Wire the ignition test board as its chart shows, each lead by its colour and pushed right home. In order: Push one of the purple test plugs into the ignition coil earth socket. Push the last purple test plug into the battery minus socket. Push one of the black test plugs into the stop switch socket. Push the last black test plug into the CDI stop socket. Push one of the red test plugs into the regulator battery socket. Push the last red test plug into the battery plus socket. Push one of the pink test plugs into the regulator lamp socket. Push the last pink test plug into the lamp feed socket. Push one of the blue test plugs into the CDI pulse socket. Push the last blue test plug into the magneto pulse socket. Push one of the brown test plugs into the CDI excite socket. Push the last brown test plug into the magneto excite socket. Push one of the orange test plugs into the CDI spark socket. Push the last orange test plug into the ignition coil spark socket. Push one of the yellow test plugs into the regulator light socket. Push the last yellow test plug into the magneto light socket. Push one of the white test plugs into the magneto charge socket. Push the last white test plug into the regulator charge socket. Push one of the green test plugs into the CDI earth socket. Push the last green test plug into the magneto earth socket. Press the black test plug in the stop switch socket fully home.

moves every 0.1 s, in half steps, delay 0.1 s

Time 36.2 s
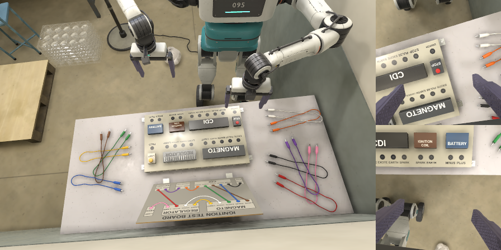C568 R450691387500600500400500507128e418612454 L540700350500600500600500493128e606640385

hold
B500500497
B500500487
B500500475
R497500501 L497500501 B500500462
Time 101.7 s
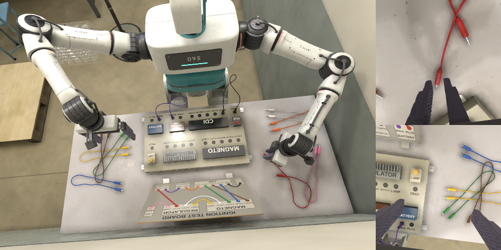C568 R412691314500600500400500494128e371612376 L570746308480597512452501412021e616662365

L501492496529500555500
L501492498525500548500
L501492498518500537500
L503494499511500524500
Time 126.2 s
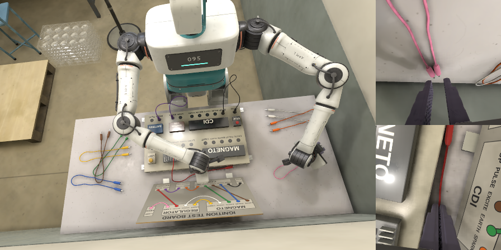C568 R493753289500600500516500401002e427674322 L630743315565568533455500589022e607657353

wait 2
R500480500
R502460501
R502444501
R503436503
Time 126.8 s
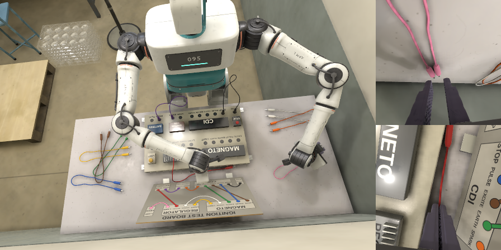C568 R494748289500600500516500401002e427672322 L630743315565568533455500589022e607657353

R508428502
R513424506
R518418508
R520414509500502500500
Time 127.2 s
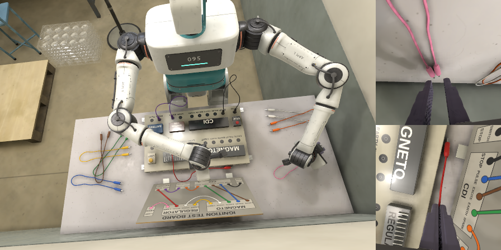C568 R495733290500600500516500401002e427665321 L630743315565568533455500589022e607657353

R522412509
R520412510500502500500
R522414511
R523416514
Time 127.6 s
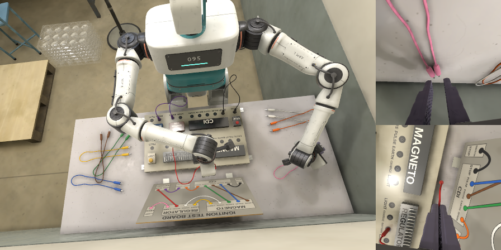C568 R500714292500600500514500401002e431655321 L630743315565568533455500589022e607657353

R525426527500502500500
R529440541500504500500e518448508
R531462554e514450509
R531482560502502501500e510460509
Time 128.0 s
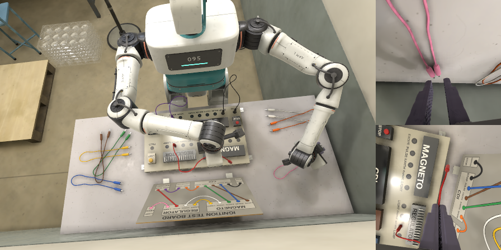C568 R505698297500600500513500401002e435645322 L630743315565568533455500589022e606657353

R528496563502504501500e510474507
R528500565
R529502568501502498500e512476508
R531500568501502498500e516418530
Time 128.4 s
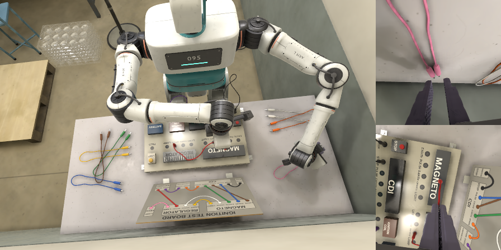C568 R512696311500600500511500401002e438639324 L630743315565568533455500589022e606657353

R529502568e525378554
R528500565502504501500e534384565
R522500555e534416557
R516502541501504498500e526446544
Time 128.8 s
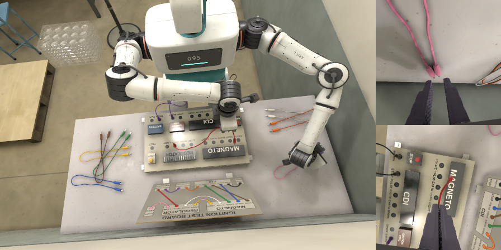C568 R518696326500600500509500400002e444618334 L630743315565568533455500589022e606657353

R509502524e514474523
hold
hold
hold
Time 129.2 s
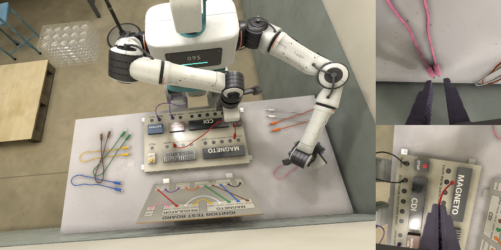C568 R520696332500600500507500400002e448610340 L630743315565568533455500589022e606657353

hold
hold
hold
hold
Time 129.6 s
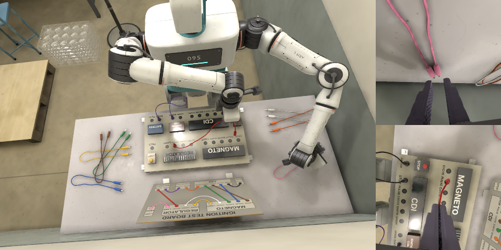C568 R520696332500600500507500400002e447610339 L630743315565568533455500589022e606657353

hold
hold
hold
hold
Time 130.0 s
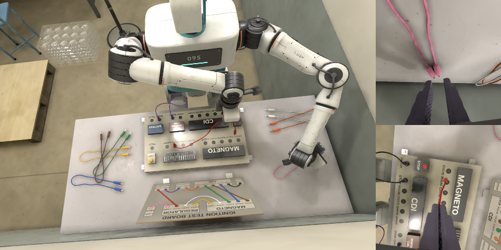C568 R520696332500600500507500400002e447610339 L630743315565568533455500589022e606657353

hold
hold
hold
hold
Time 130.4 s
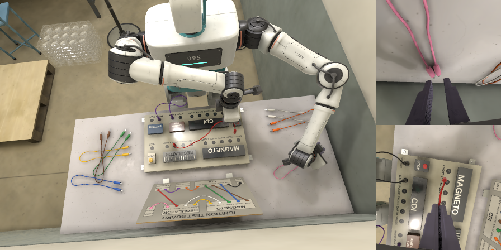C568 R520696332500600500507500400002e447610339 L630743315565568533455500589022e606657353

hold
hold
R495514503500498500500
R490532505e500500500
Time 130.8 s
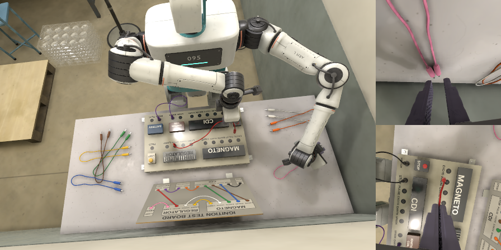C568 R520696332500600500507500400002e447610339 L630743315565568533455500589022e606657353

R487542507500498500500e501500503
R485544508500496500500e499500502
R475544505500494500500e495494503
R464542501500494500500e488488505
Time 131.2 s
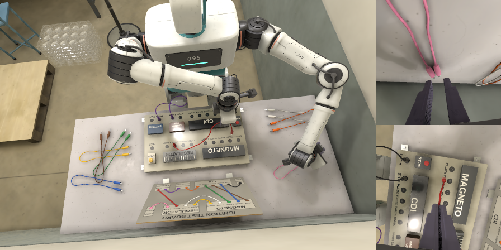C568 R518705333500600500509500400002e447611340 L630743315565568533455500589022e606657353

R457536497500494500500e477492499
R452532493500494500500e468498494
R450534493500494500500
R452536493500494500500
